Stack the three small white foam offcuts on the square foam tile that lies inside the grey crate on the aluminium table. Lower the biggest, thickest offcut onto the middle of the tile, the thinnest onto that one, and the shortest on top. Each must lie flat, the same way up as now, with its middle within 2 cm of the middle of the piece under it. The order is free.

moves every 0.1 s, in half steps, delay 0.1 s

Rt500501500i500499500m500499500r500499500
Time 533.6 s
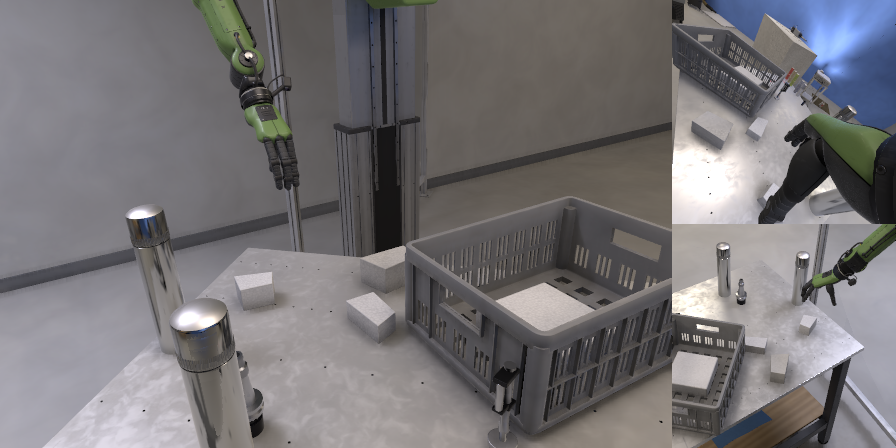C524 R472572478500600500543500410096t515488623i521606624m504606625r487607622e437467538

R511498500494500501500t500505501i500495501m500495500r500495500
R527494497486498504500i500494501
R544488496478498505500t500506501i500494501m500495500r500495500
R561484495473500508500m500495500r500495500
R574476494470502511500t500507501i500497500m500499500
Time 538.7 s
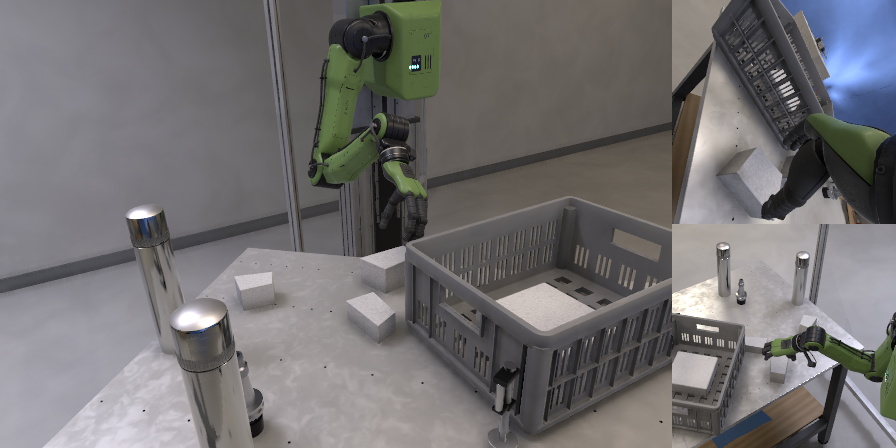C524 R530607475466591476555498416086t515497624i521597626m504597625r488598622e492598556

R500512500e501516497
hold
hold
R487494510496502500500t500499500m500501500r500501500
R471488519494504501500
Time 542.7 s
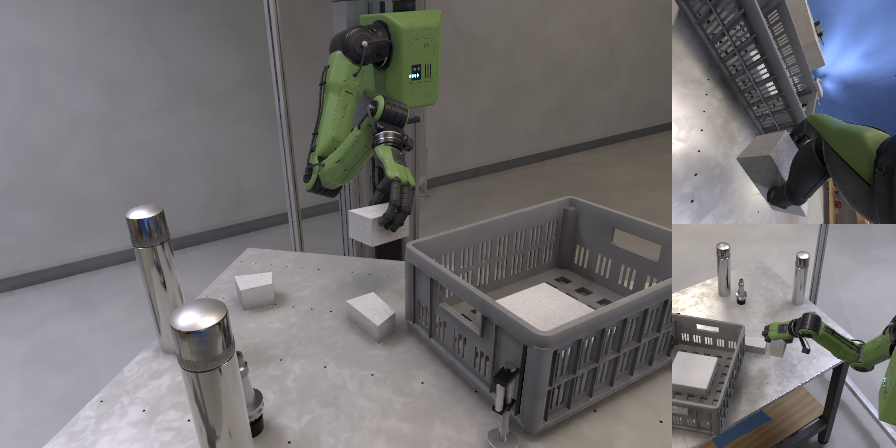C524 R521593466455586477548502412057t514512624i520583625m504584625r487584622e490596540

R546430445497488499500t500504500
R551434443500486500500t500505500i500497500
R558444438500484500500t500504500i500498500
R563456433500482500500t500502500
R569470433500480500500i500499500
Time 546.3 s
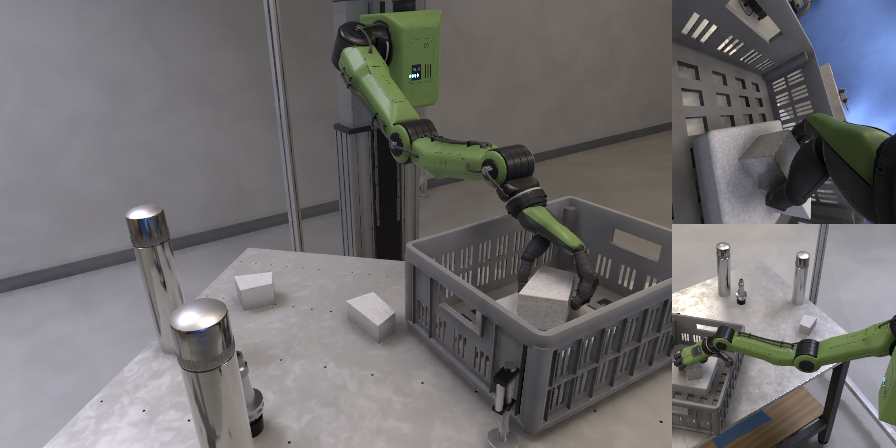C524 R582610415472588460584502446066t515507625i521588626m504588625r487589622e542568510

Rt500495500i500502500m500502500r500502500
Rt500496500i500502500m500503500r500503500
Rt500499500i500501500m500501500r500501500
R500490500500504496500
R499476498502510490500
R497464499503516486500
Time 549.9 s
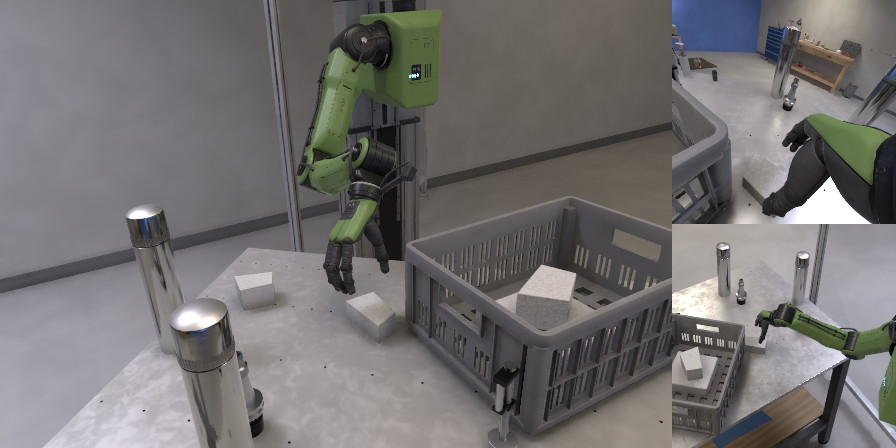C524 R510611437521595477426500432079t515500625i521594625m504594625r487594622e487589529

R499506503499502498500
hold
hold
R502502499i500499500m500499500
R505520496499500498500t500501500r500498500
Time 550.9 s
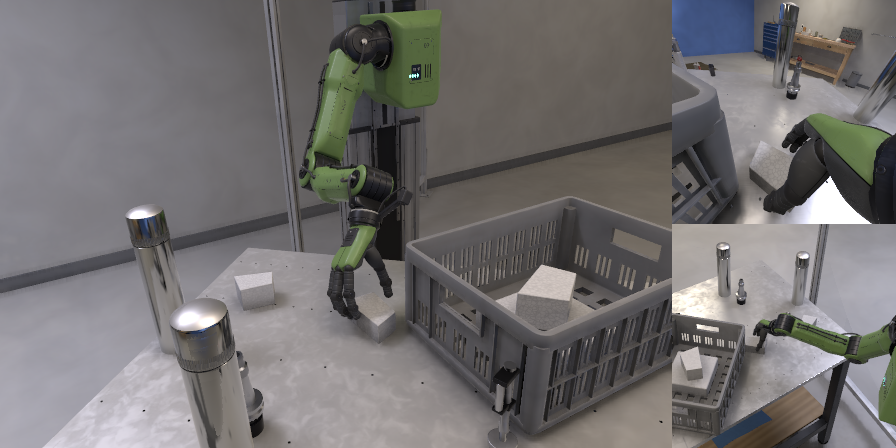C524 R512624436528592474425504434070t515506625i521589626m504592625r487592622e488592533

R503514497498500496500t500509500i500489500m500488500r500489500
R502506499t500508500m500488500r500489500
R500502500t500501500i500500499m500500499r500495500
Rt500505499i500499499m500501499r500497500
Rt500509499i500496500m500501500
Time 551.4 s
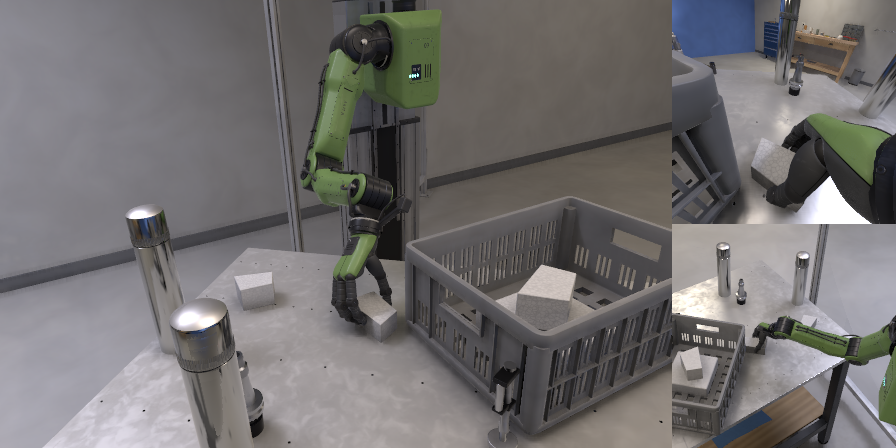C524 R512626435530592473425505434056t515512625i521583625m504583625r487581622e489592534

Rt500511499i500493500m500496500r500497500
Rt501510499i500491500m500495500r500495500
Ri500491499r500495500
R500496500t501511498i499491499m500496499r500498499
R499478498501502502500r500498499
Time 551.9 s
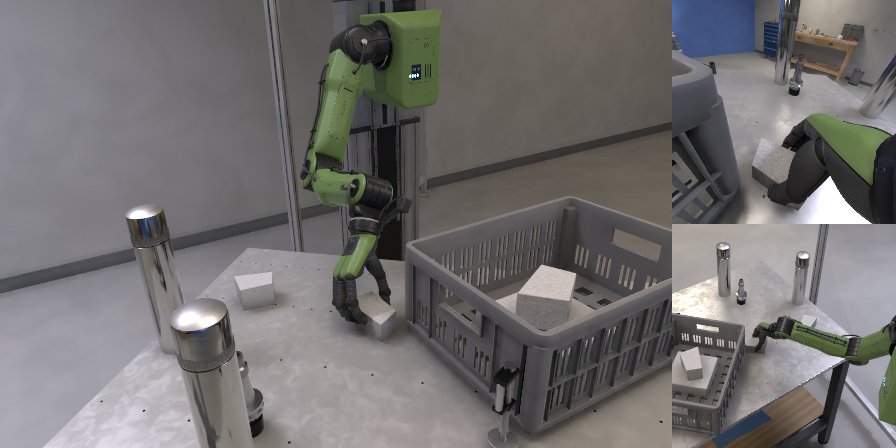C524 R512626435530592473425505434049t515516624i521580625m504579625r487577622e489592534

R498454495501506502500m500498500
R494430481501510502500
R488416468501510502500t500507499i500494499
R488408457499510503500t500505500i500495500m500499500
R489406455t500502500i500497500
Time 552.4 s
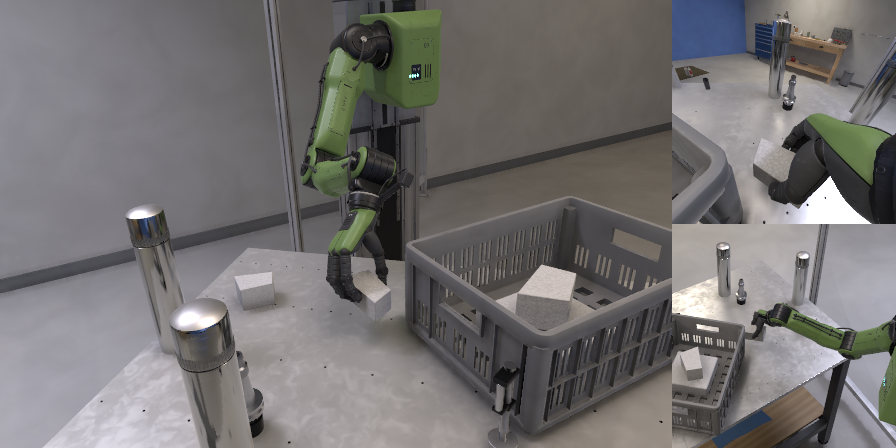C524 R510610430526592471421503439046t515518624i521579625m504578625r487576621e490588527

R502404454498502501500t500501500m500501500
R515406454497498499500t499500500i500498500
R532410458497490497500i500499500
R549418463497484499500t500499500
R567432469499478498500t501502500i500498500m500498500
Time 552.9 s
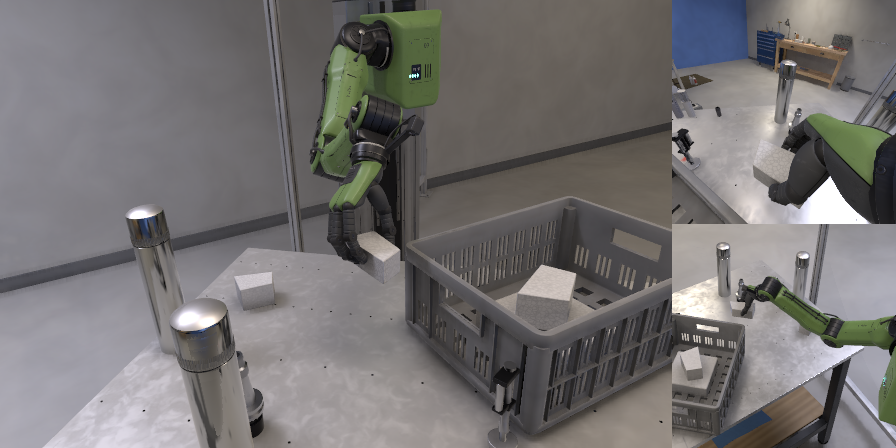C524 R514584417528591470423503437048t514516624i521579625m504579625r487576621e497576512

R585448474499472498500t501504500i500497500
R596468480500468500500t501506500i500496500m500498500
R604484487500468500500t500504500
R608498492500468500500t500503500i500497500
R608506497500468500500t500502500
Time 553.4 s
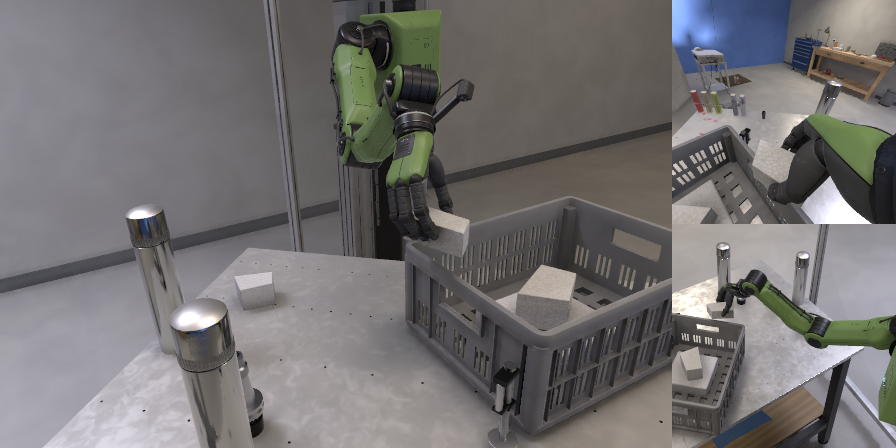C524 R539574412536591480443504418046t515516625i521578626m504578625r487576621e514568504

R607514499500470500500i500498500
R604522503500472500500t501502500
R600528504500474500500
R594530505499476498500t500501500r500501500
R580532504499480498500
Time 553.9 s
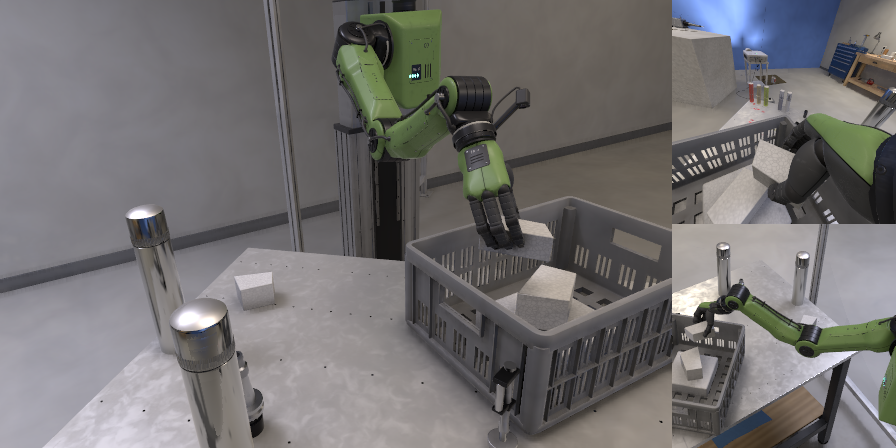C524 R568580413540591491468504405047t515516625i521578626m504577625r487576621e530565504

R563534505499484498500
R545532502498488501500
R529528501498492501500i500499499
R513516501500496500500
Ri500499500
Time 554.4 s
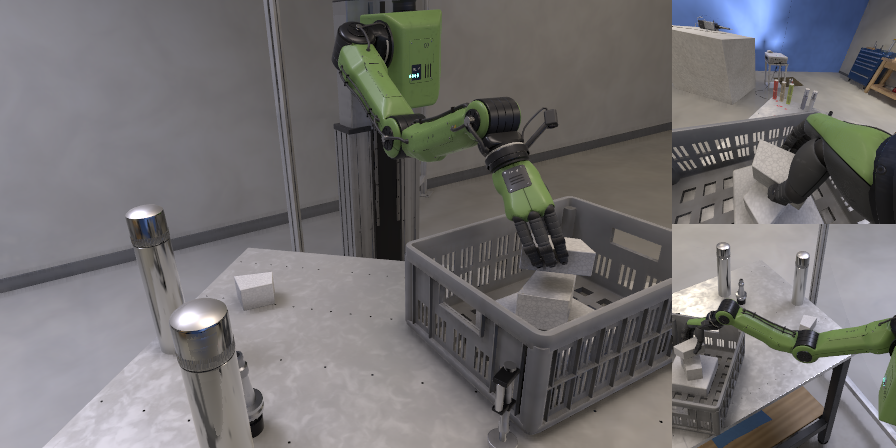C524 R581588413540591495480504402048t515515625i521578625m504577625r487577621e538564506

hold
hold
R500514500
R500528500502502499500
R500530500
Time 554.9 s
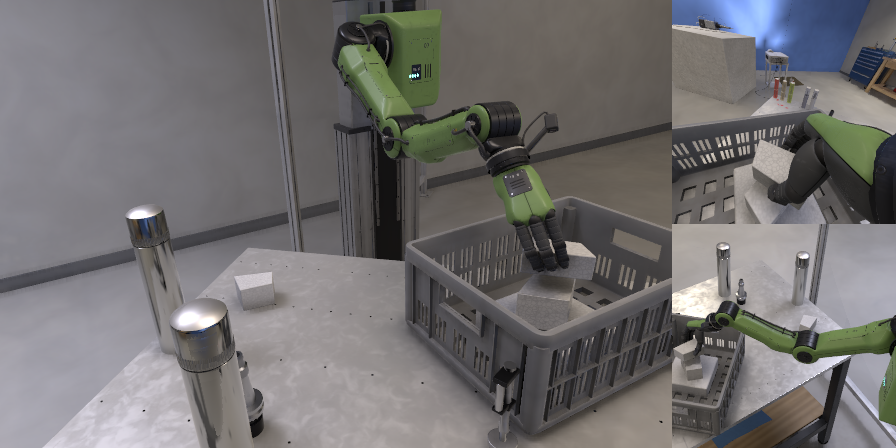C524 R581591413540591495480504402048t515515625i521578626m504577625r487577621e538564506

R498524501502502499500
R498518501
R497514499t500501500i500499500
R499508498
R500504500t500499500i500501500m500501500r500501500
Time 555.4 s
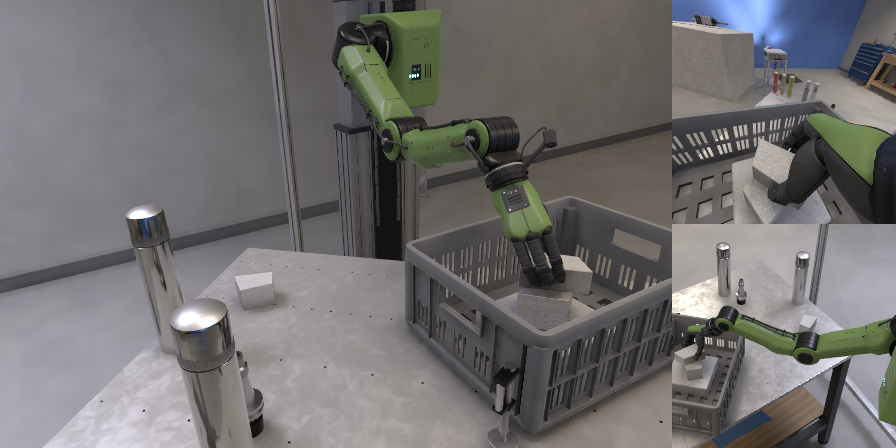C524 R581596413541591496478505403048t515515625i521578626m504577625r487577621e537566506

Rt500498500i500503500m500503500r500503500
R500502500t500496500i500504500m500504500r500504500
Rt500495500i500505500m500505500r500505500
Rt500489500i500511500m500511500r500512500
Ri500509500
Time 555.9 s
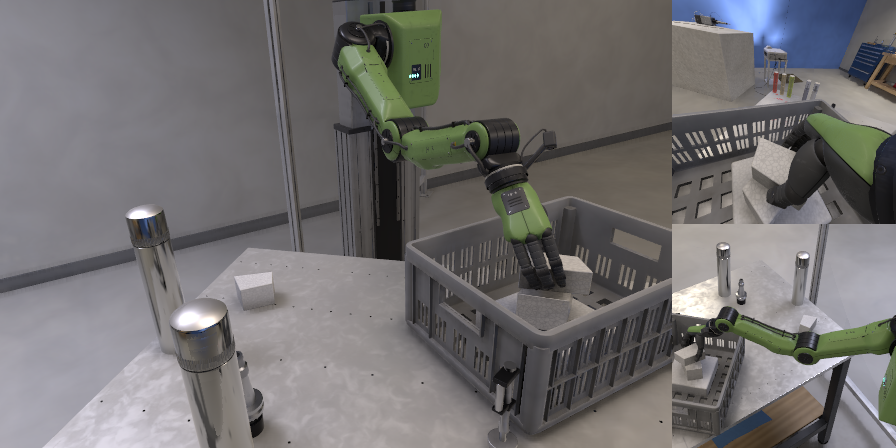C524 R581596413541591496478505403058t515510625i521584626m504583625r487582621e537566507

Rt500497500i500501500m500503500r500504500
Rt500497500i500503500m500504500r500504500
Rm500503500
R501490502496502495500t500495500i500506500m500506500r500506500
R500476504490504491500
R484462509484508488500m500502500
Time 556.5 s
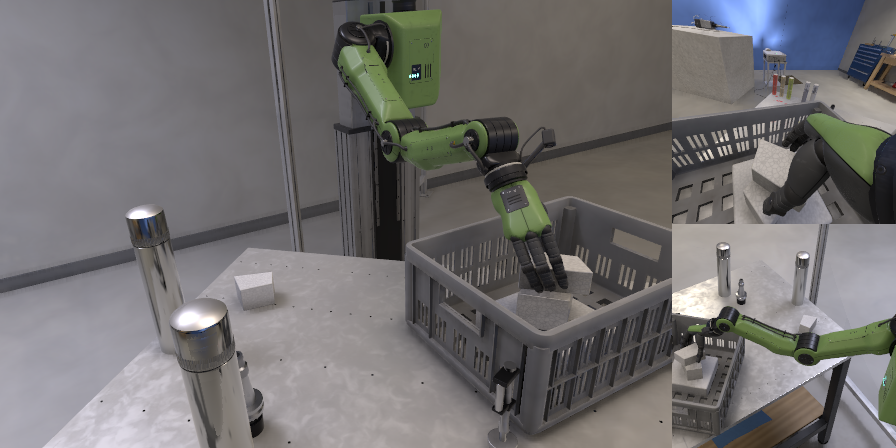C524 R581595413543590493477503403080t515500625i521595626m504594625r487595621e537567507

R463450516478512485500
R441448524475514487500
R421454528477514493500
R410462533480514498500
R406468535481514502500
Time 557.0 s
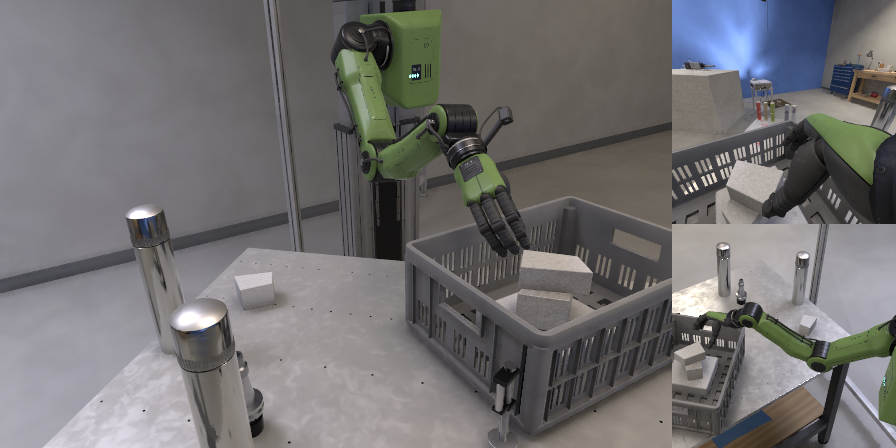C524 R566582418548582469465486407082t515498625i521596626m504595625r487596621e526580515

R404476535481512506500
R402482536481510511500
R403490538485508515500
R406498539487506521500
R406508539491504524500
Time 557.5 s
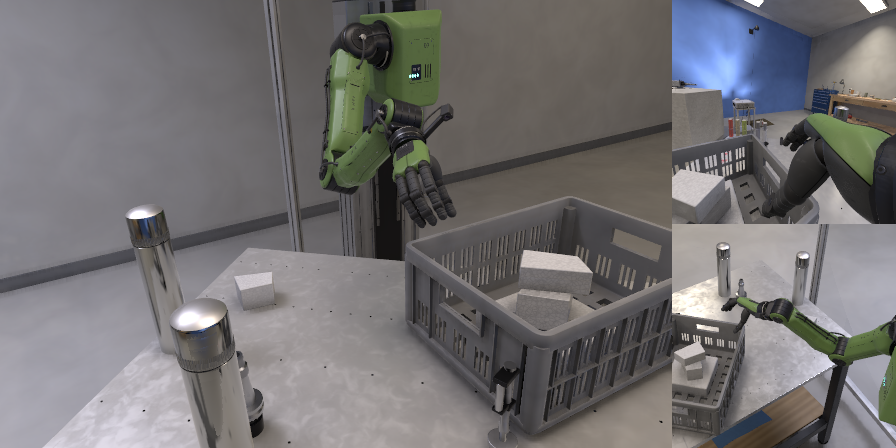C524 R539576428537579451459467415082t515498625i521596626m504595625r487596621e501589524

R406518539492504527500
R409526537498502531500
R411532537502500534500
R416536537504500533500
R419540535506498534500
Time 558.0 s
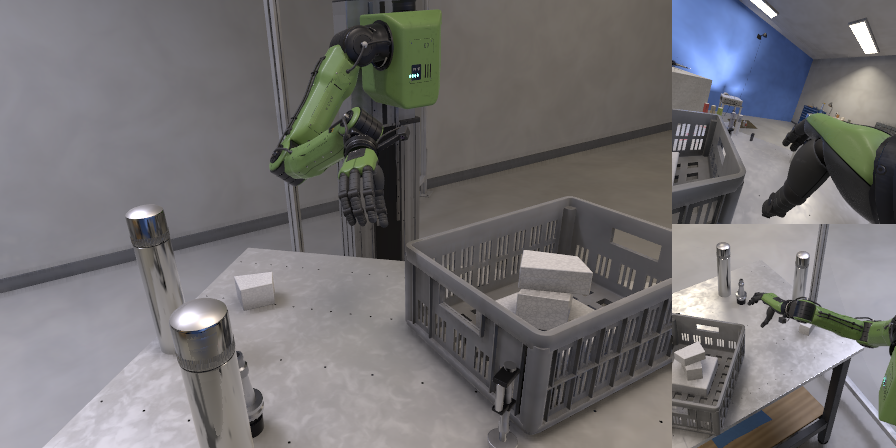C524 R513583438513584448470453417082t515498625i521596626m504595625r487596621e471584535

R421542534509498535500
R425542533512496536500
R429542531513496536500
R430542530514496533500
R433540531514496533500
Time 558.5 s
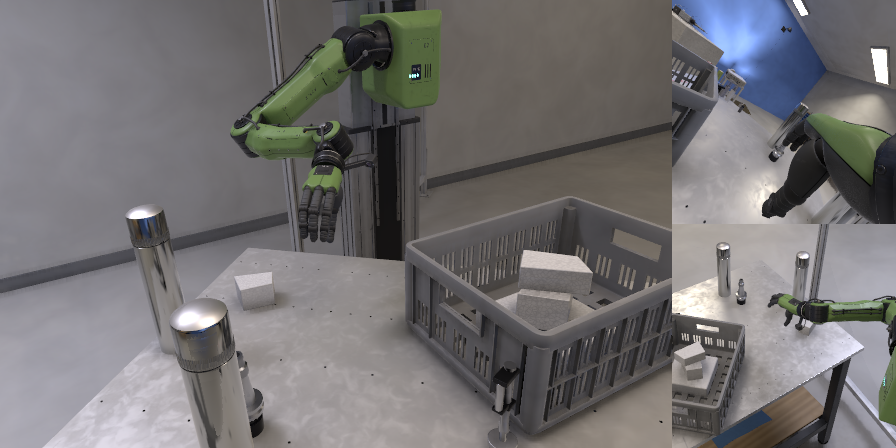C524 R488595449483589457490455411082t515498625i521596626m504595625r487596621e445562543

R435540531517496534500
R437540532517494534500
R439538531518494531500
R443538529517492530500
R447538528517492530500
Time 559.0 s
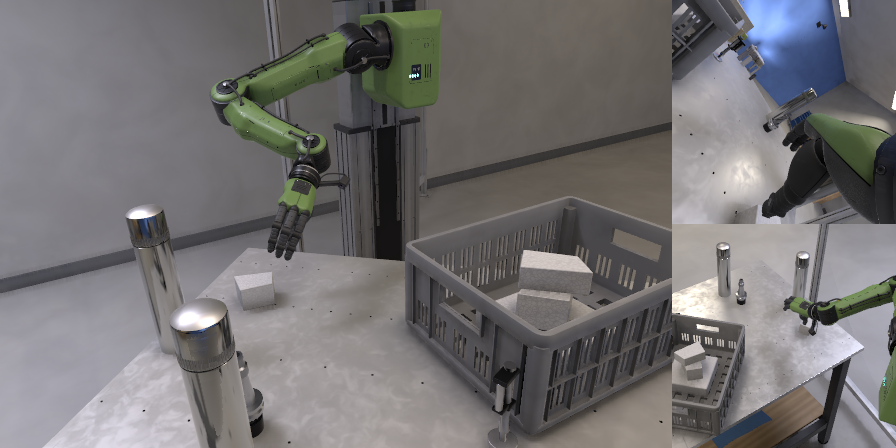C524 R472604456460586468506468406082t515498625i521596626m504595625r487596621e438546543

R454534524516490528500
R461530521516490521500
R472524516514490516500
R481518512509492511500
R488512507506496508500
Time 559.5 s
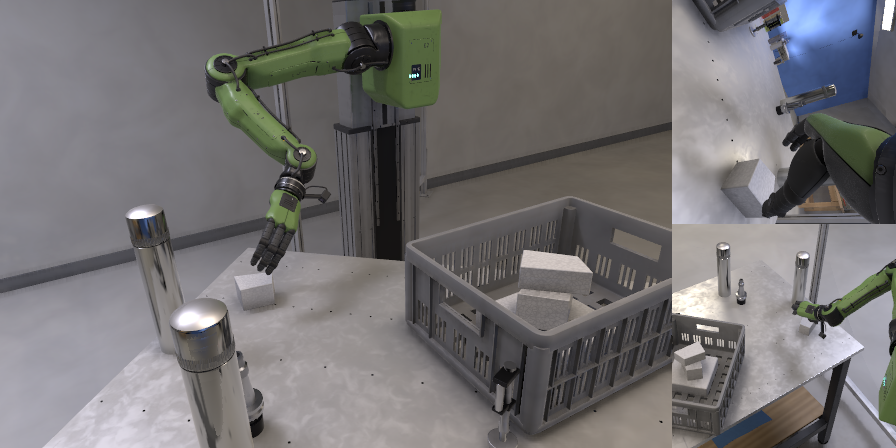C524 R461611461445580475520484403082t515498625i521596626m504595625r487596621e438531537

R495506504503498503500e501496497
R499502503e503490492
Re501496497
hold
hold
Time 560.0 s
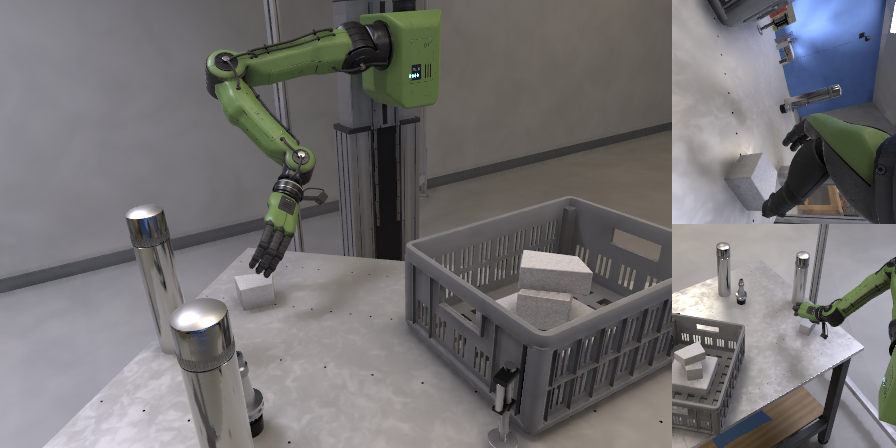C524 R460612462444579476522486403082t515498625i521596626m504595625r487596621e438530536

R500502500t500498500i500501500m500499500r500498500
R496514500503498497500t500499500e497510508
R488528499505498491500t501505500i500498500m500498500e497516512
R485536496504496489500t500503500i500497500
R485538496503496488500t500502499
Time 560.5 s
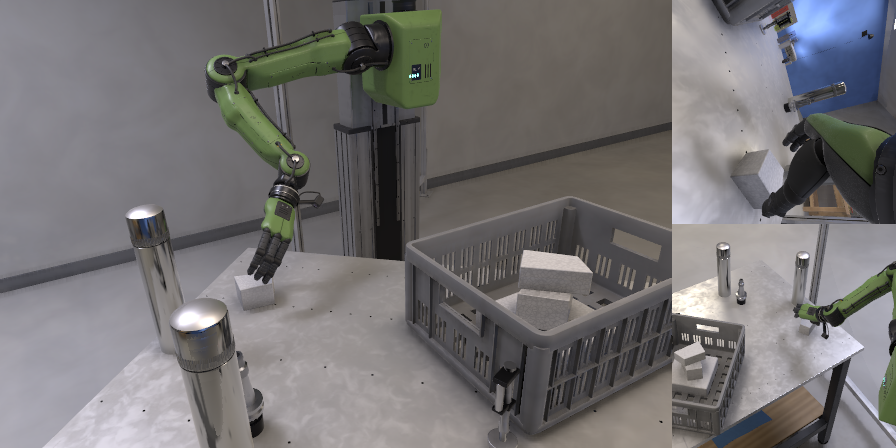C524 R458617462448582477523488403079t515500625i521595626m504594625r487594621e437532538

R486536497504496489500t500501500m500498500
R488530497502496490500t500500499m500499500
R492524497501498493500
R495518498500498496500t500503500i500498500m500496500r500495500
R497510497t500512500i500490499m500488500r500487500
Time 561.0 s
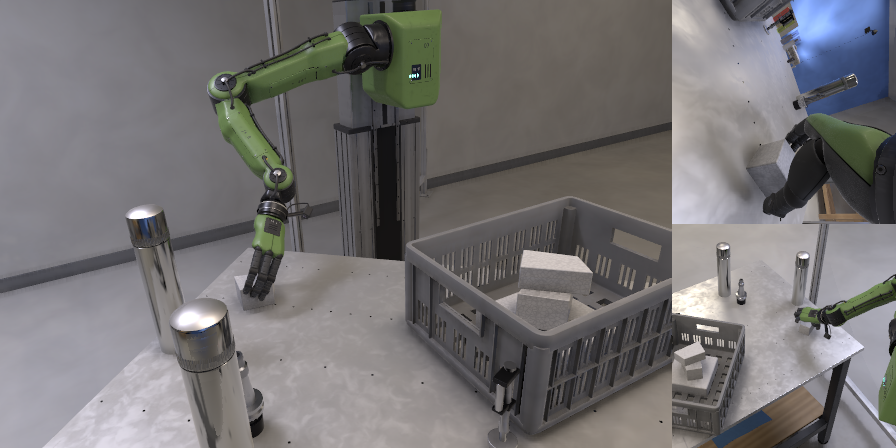C524 R455626462456587478525488404077t515501624i521593626m504592625r487594621e436542545

R497504499t500514500m500488500r500487500
R499502498499500498500i500489500m500495500r500495500
Rt500503500i500494500m500496500r500496500
R500500500500500500500t500499500i500499500m500499500r501500500
Rt500503500i500499500m500498500r500499500
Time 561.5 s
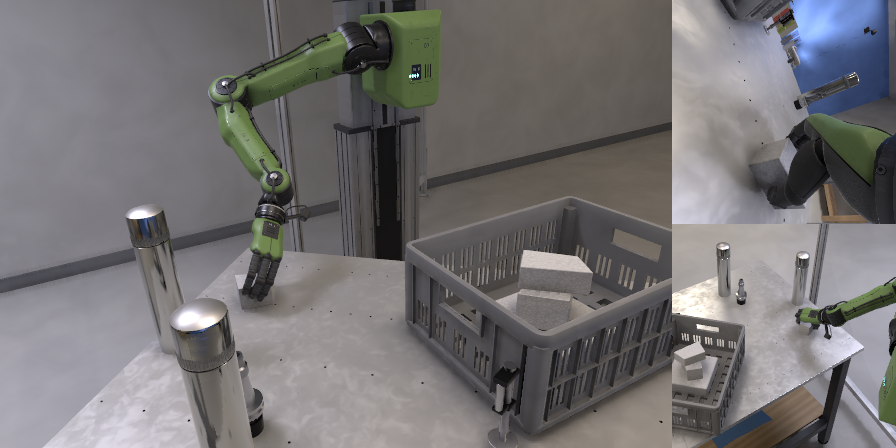C524 R454627461457587477525487404053t515513624i521580625m504581625r487582621e436544547

Rt501509500i500497500m500498500r500499500
Rt501512499i500495500m500497499
Rt501510499r500498500
Rt500511498i500493499m500494499
Rr500498500
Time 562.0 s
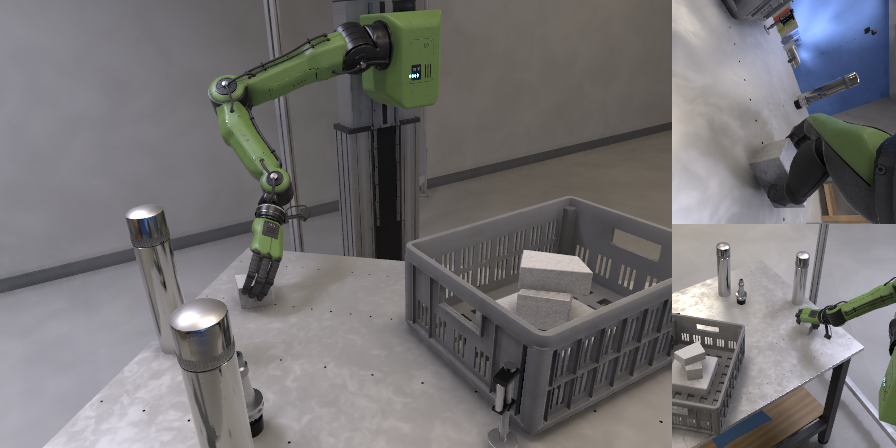C524 R454627461457587477525487404049t515515624i521579625m504580625r487581621e436544547

R502498499497506503500t500511499r500498500
R505498498496516506500t500510499r500498500
R520494491494524507500t500509499i500495500
R541484478495528504500t500506500i500497500m500497500r500498500
R564470461498526501500t500504500i500498500
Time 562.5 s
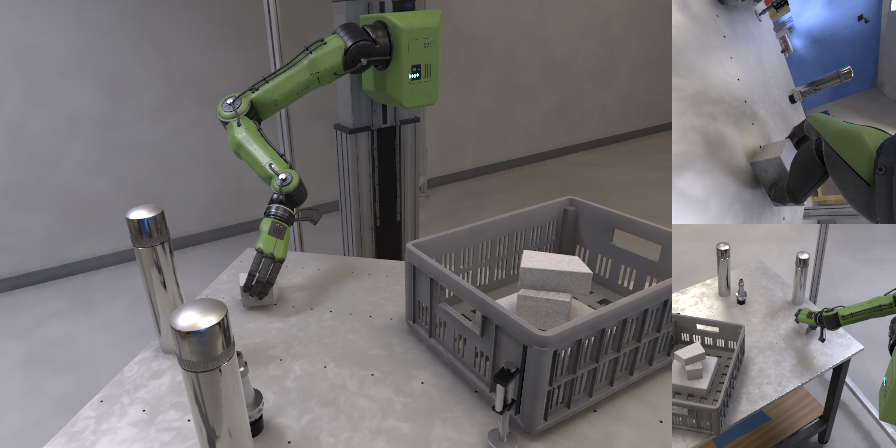C524 R457626460451585481512485402046t515517624i521577625m504578625r487579622e439556551

R577456451502518499500t500502500i500499500m500498500
R578446449504508498500m500499500
R574440450504502498500t499501500i500501500
R571436452504496498500t499501500
R567434453502492499500t499500500
